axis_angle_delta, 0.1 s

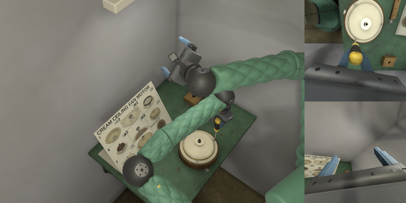R 660 39 1617, 89 -35 -31, -2 -69 72, 110. L 541 -162 1094, 0 0 -100, 99 -12 0, 31. Camera 117 604 2392, 46 -39 -80, -68 -73 -4

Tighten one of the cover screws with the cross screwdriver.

right position: 0.0 0.0 0.0
left position: 0.0 -0.1 0.1; rotation: 0.00 0.00 1.00 25.8; gripper: 2.0
